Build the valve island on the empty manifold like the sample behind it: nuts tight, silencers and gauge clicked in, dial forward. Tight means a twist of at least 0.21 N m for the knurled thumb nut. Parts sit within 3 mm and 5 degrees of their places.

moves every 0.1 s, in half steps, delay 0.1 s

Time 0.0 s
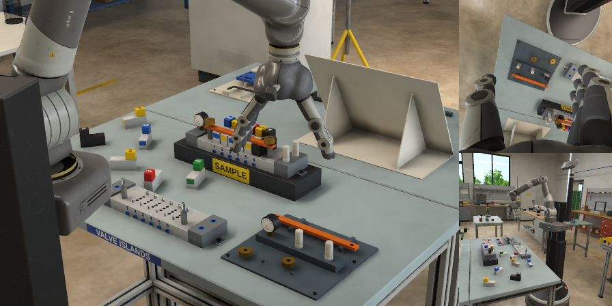C524 R520650600500600500407500537152t500408676i530590678m500590678r470590678e438537568

hold
B500500502
B500500508
B500500517
B500500526
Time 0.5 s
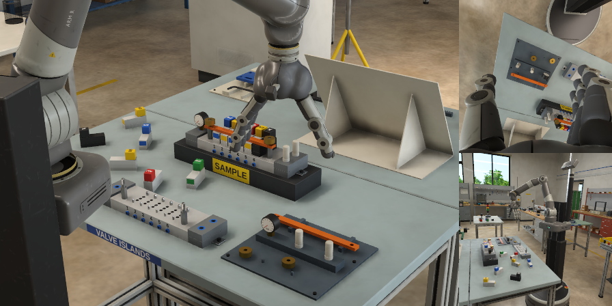C524 R520651601500600500406500535152t500408676i530590678m500590678r470590678e438537568

R499500501 B500500534
B500500541
R500500503 B500500548
B500500555
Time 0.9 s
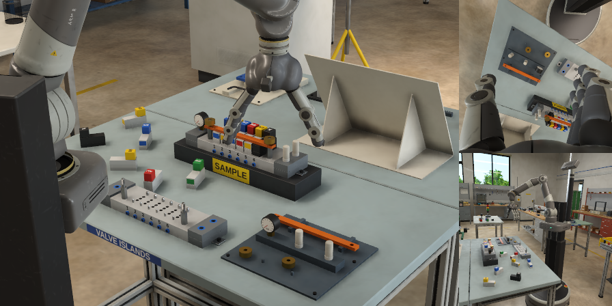C524 R515651615500600500403500525152t500408676i530590678m500590678r470590678e437537572

B500500561
B500500566
B500500570
B500500574
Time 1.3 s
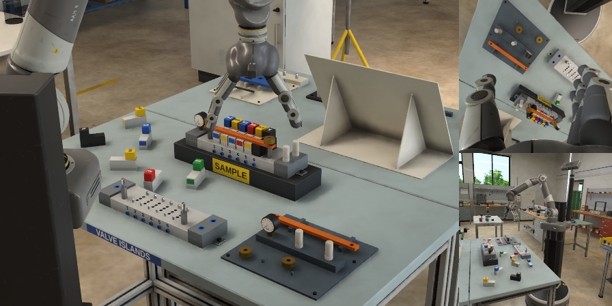C524 R504651636500600500400500506152t500408676i530590678m500590678r470590678e436537579

B500500578
B500500581
R497498500 B500500581
B500500581
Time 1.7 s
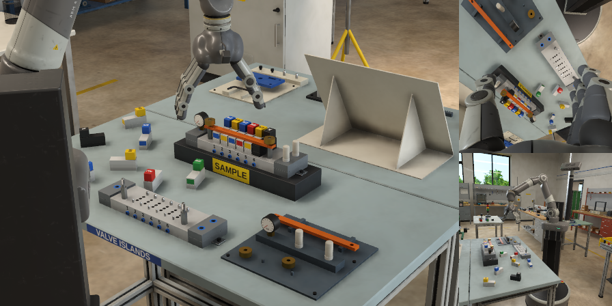C524 R485651660500600500402500482152t500408676i530590678m500590678r470590678e433537588

R500500500 B500500582
B500500580
B500500578
B500500575
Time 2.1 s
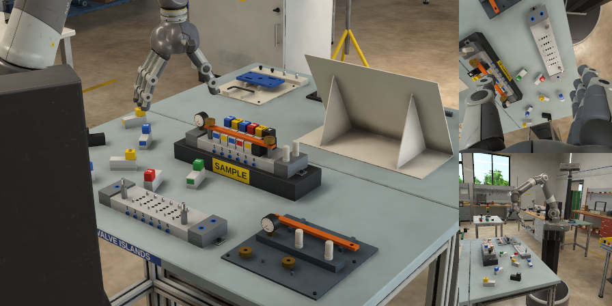C524 R463651676500600500408500461152t500408676i530590678m500590678r470590678e426537596

B500500572
B500500567
B500500561
B500500555
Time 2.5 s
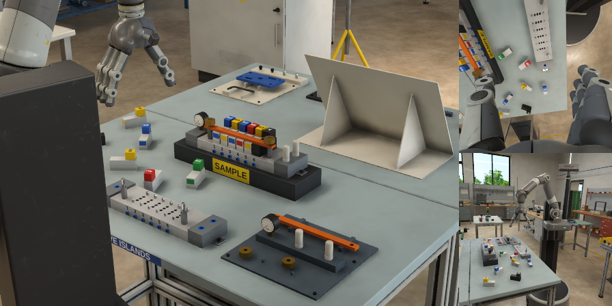C524 R437650688500600500419500442152t500408676i530590678m500590678r470590678e420537601

R501500499 B500500549
B500500542
B500500535
B500500527
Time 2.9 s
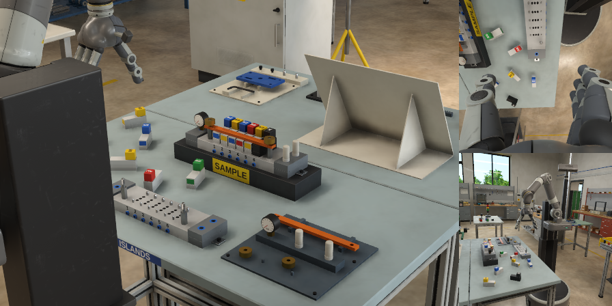C524 R417651692500600500429500429152t500408676i530590678m500590678r470590678e414537604

B500500518
B500500510
R503500500 B502500503
B511500500
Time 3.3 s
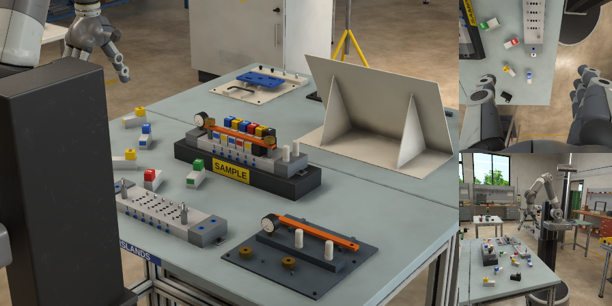C524 R411651693500600500433500426152t500408676i530590678m500590678r470590678e412537605

B524500499
B536500500
B546500500
B555500501
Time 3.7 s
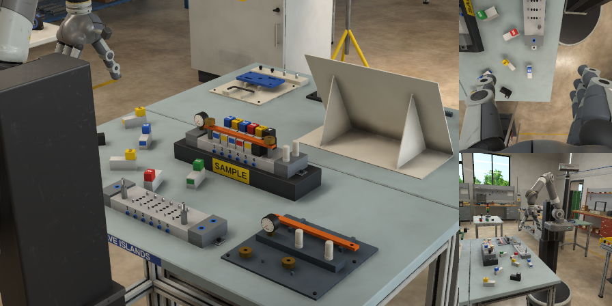C524 R402651701500600500433500426152t500408676i530590678m500590678r470590678e405537611

B560500501
B562500501
B562500501
B559500501
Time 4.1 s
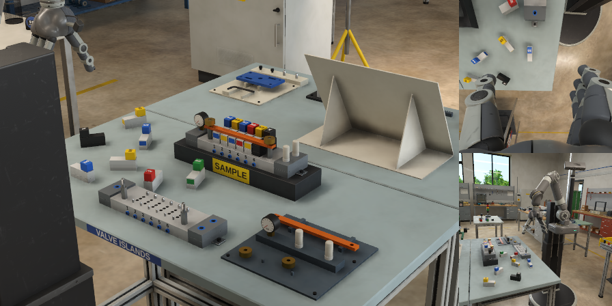C524 R382651719500600500433500426152t500408676i530590678m500590678r470590678e386537628

B552500500
B543500500
B532500501
B520500501
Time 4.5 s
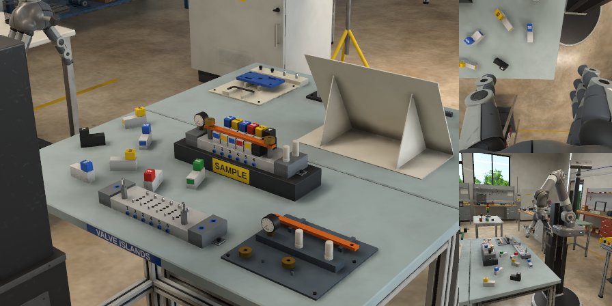C524 R367651732500600500433500426152t500408676i530590678m500590678r470590678e369537644

B508500500
B501500496
B499500491
B499500485
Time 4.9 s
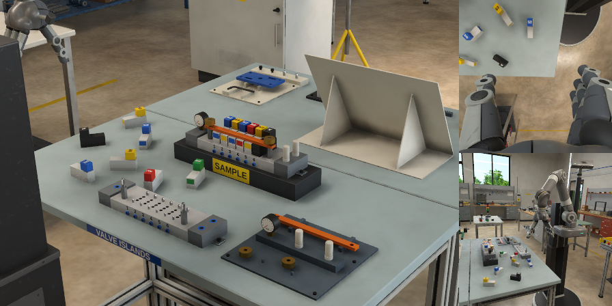C524 R364651735500600500433500426152t500408676i530590678m500590678r470590678e365537647

B500500480
B500500474
R501500499 B500500468
B500500463
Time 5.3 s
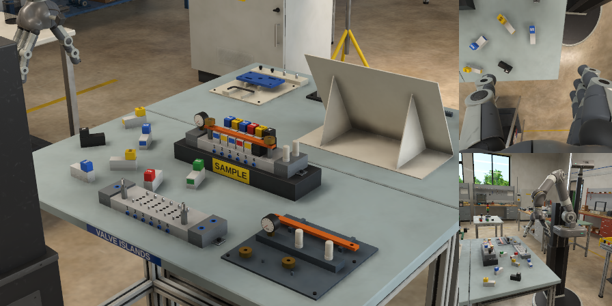C524 R373651734500600500428500431152t500408676i530590678m500590678r470590678e367537646

B500500459
R500498500 B500500454
R501498499 B500500449
B500500444
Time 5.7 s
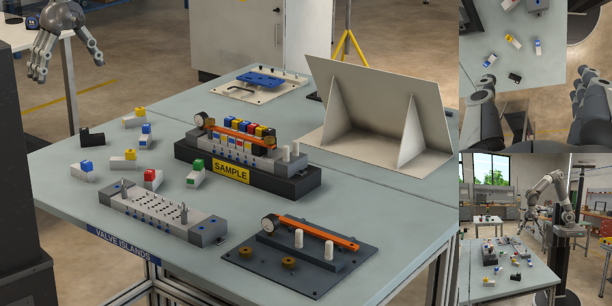C524 R387650731500600500421500439152t500408676i530590678m500590678r470590678e372537644

B500500440
B500500436
B500500432
B500500429
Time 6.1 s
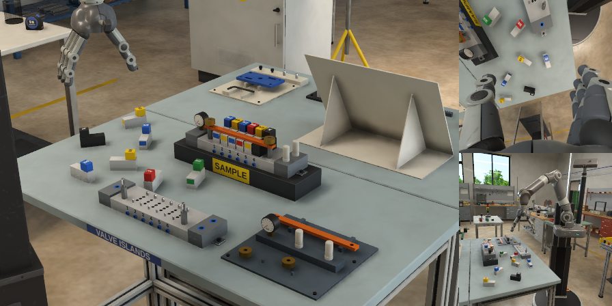C524 R411650721500600500410500457152t500408676i530590678m500590678r470590678e377537639

R501500499 B500500427
B500500424
B500500421
R500500500 B500500419
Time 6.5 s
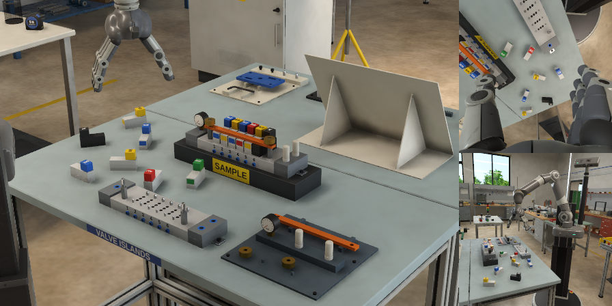C524 R435650704500600500402500478152t500408676i530590678m500590678r470590678e383537633

B500500417
B500500416
B500500415
B500500415
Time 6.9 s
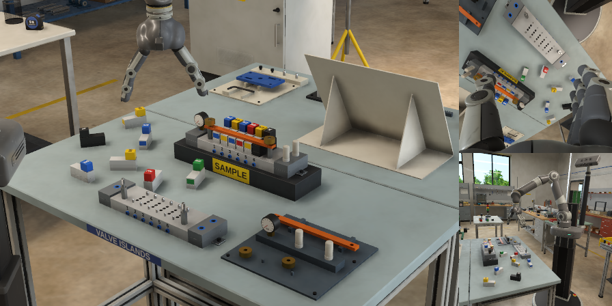C524 R456650680500600500400500504152t500408676i530590678m500590678r470590678e388537624

R500500500 B500500415
B500500416
B500500416
B500500417
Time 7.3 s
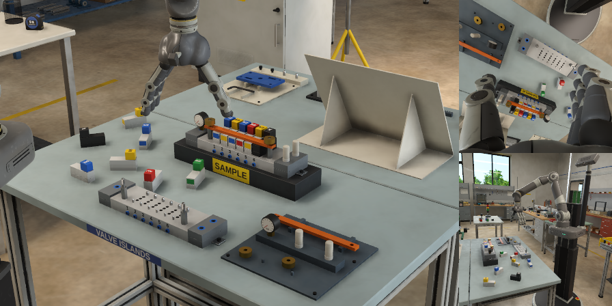C524 R471651651500600500404500529152t500408676i530590678m500590678r470590678e391537614

B500500418
B500500420
B500500422
B500500425
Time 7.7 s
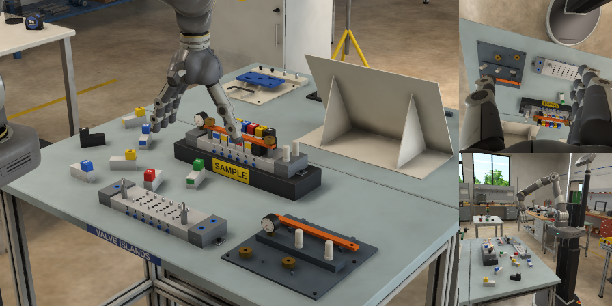C524 R477651620500600500415500552152t500408676i530590678m500590678r470590678e390537604

B500500428
B500500432
B500500435
B500500439
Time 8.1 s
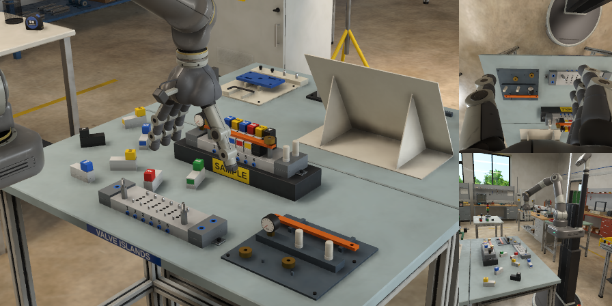C524 R476651593500600500428500569152t500408676i530590678m500590678r470590678e388537596

B500500443
B500500447
B500500451
B500500457
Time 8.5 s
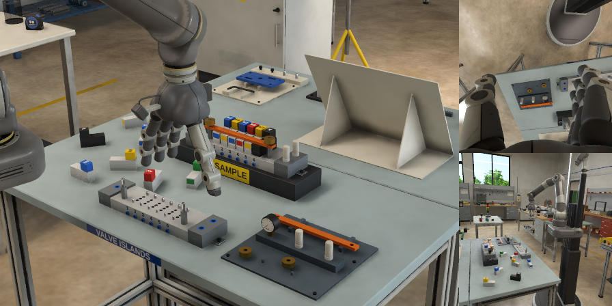C524 R471651571500600500441500581152t500408676i530590678m500590678r470590678e385537589

R500500503 B500500462
B500500467
B500500473
B500500478
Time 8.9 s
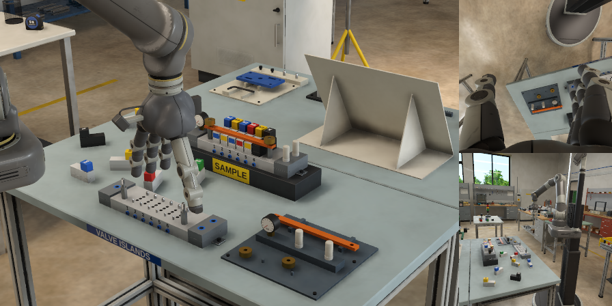C524 R466651558500600500450500587152t500408676i530590678m500590678r470590678e382537585

B500500483
R501500501 B500500489
B500500495
hold
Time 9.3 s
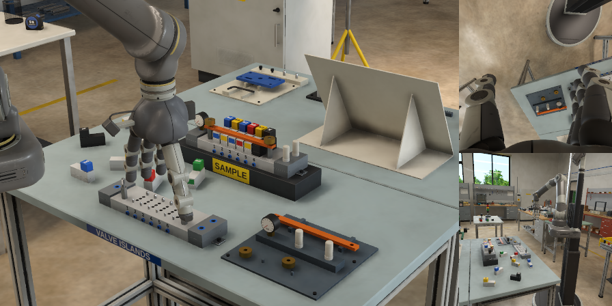C524 R464651553500600500454500589152t500408676i530590678m500590678r470590678e381537584

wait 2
Ri500504499r500504499
Ri500514494r500514494
Ri500522488r500522488
Ri500520488r500520488
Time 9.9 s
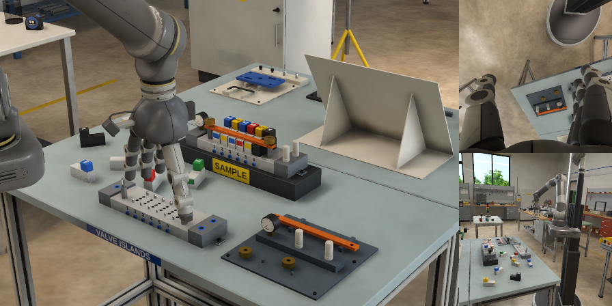C524 R464651553500600500454500589152t500408676i530599675m500590678r470599675e381537584

Ri500516489r500516489
Ri500515489r500515489
Ri500511491r500511491
hold
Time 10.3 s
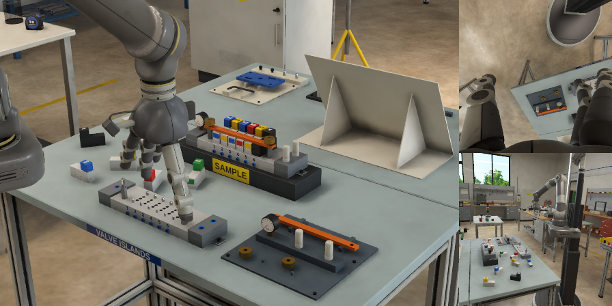C524 R464651553500600500454500589152t500407676i530620661m500590678r470620661e381537584

Rt500502500m500499500
R498502513t500510500m500490500
R496506528500502500500t500512500m500488500e503492527
R493512551500504500500t500511499m500489499e503488541
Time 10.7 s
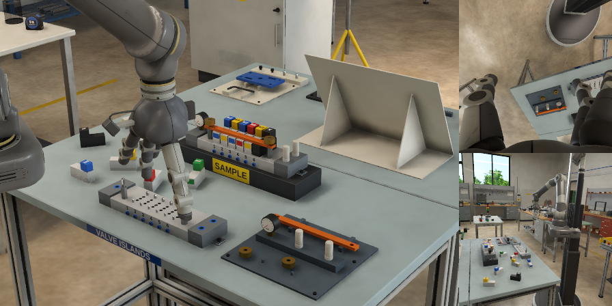C524 R464651555500600500454500589148t500413677i530625657m500584679r470625657e381537584

R489516570500506500500t500509499m500490499
R484520589500506500500t500507500m500489500
R484524606500508500500t500507500m500488500
R483528617500510500500t500507500m500489500
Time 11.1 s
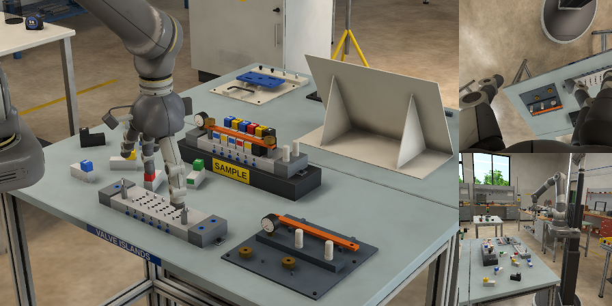C524 R461655572500600500459500591123t500424676i530625657m500570678r470625657e381534594

R482528618500508500500t500507500m500495500
R481528617503508500500t500507500m500496500
R482528615503508500500t500508500
R482528615501508501500t500502500i500499501m500490500r500499501
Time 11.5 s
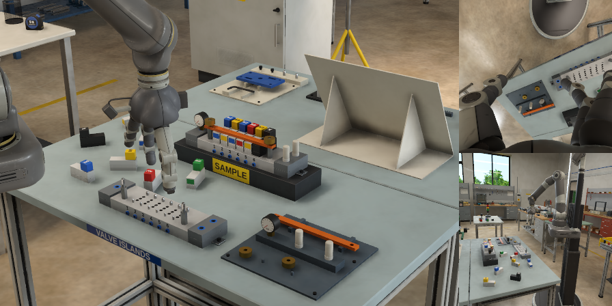C524 R457661598500600499465501594107t500431676i530625657m500562678r470625657e379532605

R482526615501508501500t500498500i500501500m500499500r500501500
R483526617501508499500t500503500e513500505
R483528617501510499500t500502500
R482528615503510500500t500505500i500499501r500499501
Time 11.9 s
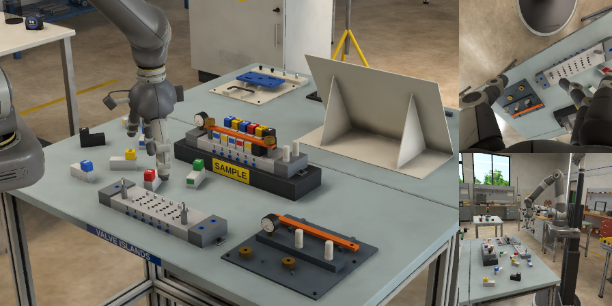C524 R454666620500600499471501596103t500433676i530626656m500559678r470626656e381532609

R483528617503508500500
R484528614503508500500
R485526610503508500500
R485526607503508500500
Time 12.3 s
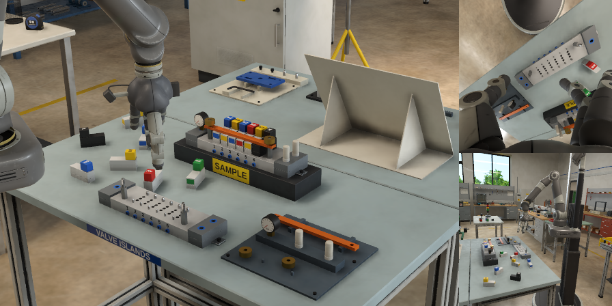C524 R449673649500600499478501598100t500437676i530624657m500560678r470624657e391534609

R484526606503508500500
R484526606501508499500
R485524610501508499500
R484526611503508500500
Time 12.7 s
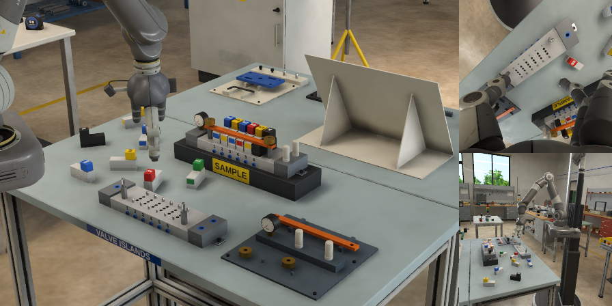C524 R446679672500600499485501599100t500437676i530624657m500560678r470624657e404538615

R482526613503508500500e558536558
R482526615501508499500e553540565
R483528617501510499500
R483528617501510499500
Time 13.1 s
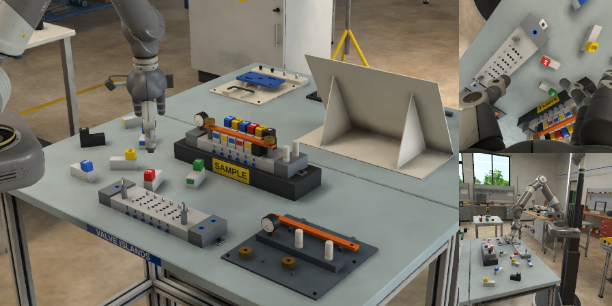C524 R442685698500600499491501600100t500437676i530624657m500560678r470625657e417546628

R482526615501508499500
R482526615503508500500
R482526615503508500500
R483528617501508499500
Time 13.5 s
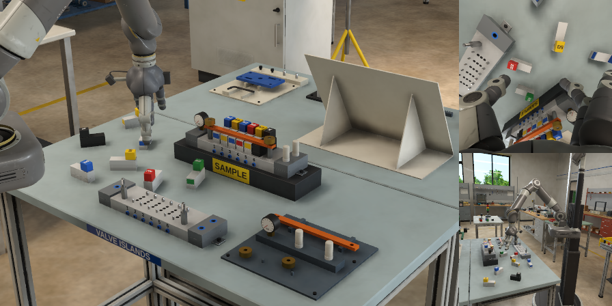C524 R438691723499600499499501600100t500437676i530625657m500560678r470625657e424557647

R483528617501508499500
R483526617501508499500
R483526617503508500500e496566581
R484526614503508500500e492570576
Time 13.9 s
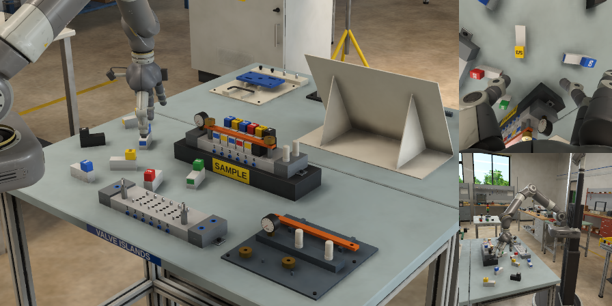C524 R434698749500600499505501600100t500437676i530625657m500560678r470625657e425570667

R485526607501508499500e483570573
R487526594503508497500
R491524572504506499500
R496520548503504500500
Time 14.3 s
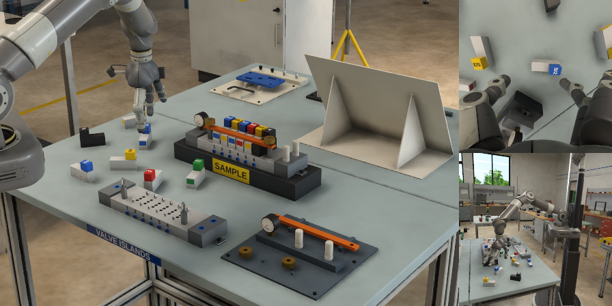C524 R430704771500600499511501599100t500437676i530625657m500560678r470625657e421586684

R501514524
R501512510
hold
hold
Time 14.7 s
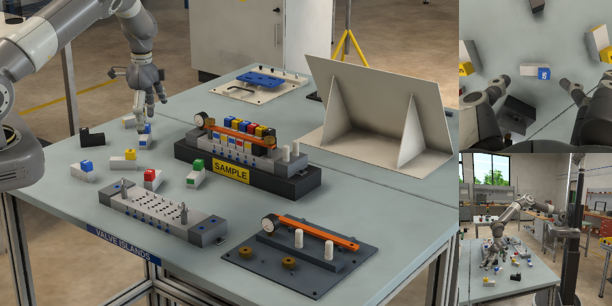C524 R429707776500600499513501599100t500437676i530625657m500560678r470625657e419592689

hold
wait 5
R501500499
hold
hold
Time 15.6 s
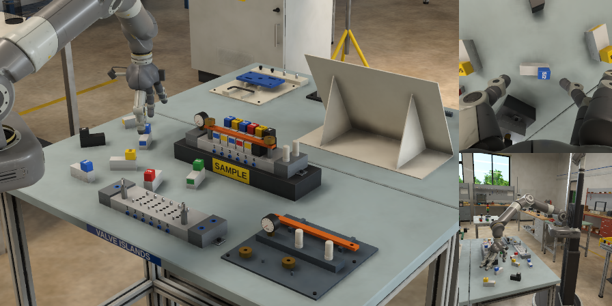C524 R430707776500600500512500599100t500437676i530625657m500560678r470625657e419592689

hold
R496520498t500505499m500494500
R492542497t500511499m500488500
R493552498t500510500m500488500
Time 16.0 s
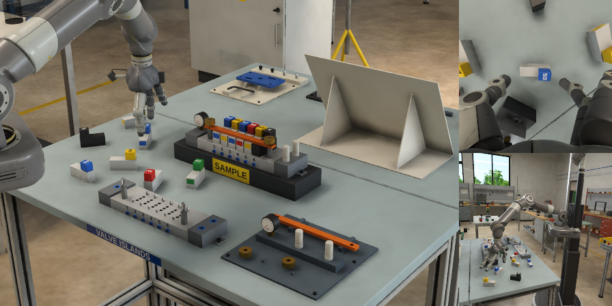C524 R429710776500600500513500599095t500439676i530625657m500558678r470625657e419593690

R496548501500498497500t500509500m500488500
R497536500t500506500m500490500
R499520499t500507500m500495500
R501508499t500501500m500498500
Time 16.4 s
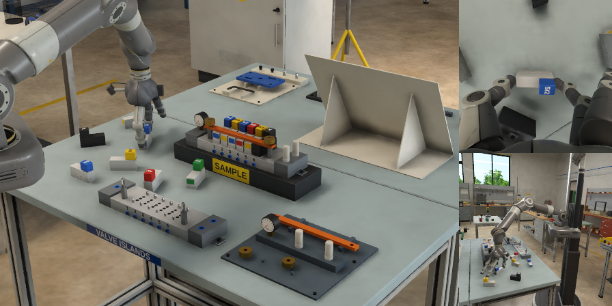C524 R428719776501600500512500599072t500449676i530625657m500544678r470625657e419599692

Rt500506499i500498502m500489498r500498502
Rt500512499i500494505m500478496r500494505
Rt500516498i500490508m500473494r500490508
Rt500516498
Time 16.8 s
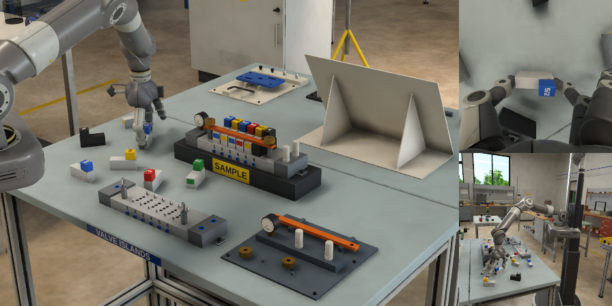C524 R428720776501600500512500599069t500450676i530623659m500543678r470623659e419599692

Rt500520497i500492506m500472493r500492506
Ri500492505r500492505
Ri500492505r500492505
Ri500492505r500492505
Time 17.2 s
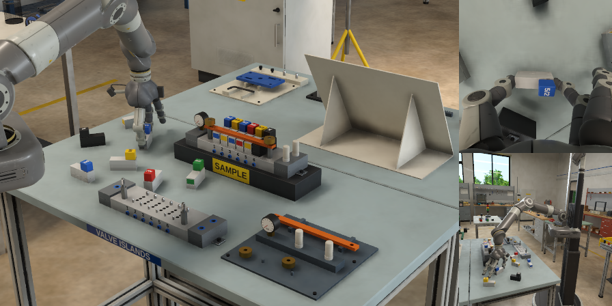C524 R428720776501600500512500599068t500451676i530610668m500542678r470610668e419599692

Ri500492505r500492505
R500498500i500492505r500492505
R500488500
R500474500
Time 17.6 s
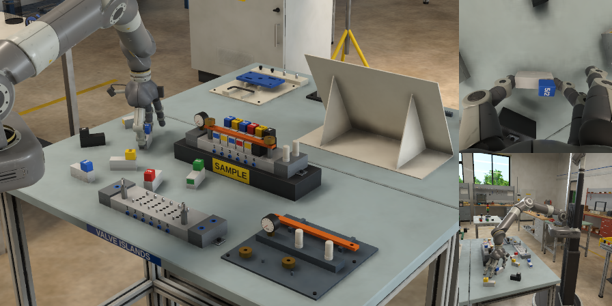C524 R428720776501600500512500599068t500451676i530601674m500542678r470601674e419599692

R500452494
R502436484500502500500
R507430455500506500500e513432455
R511438421499512501500
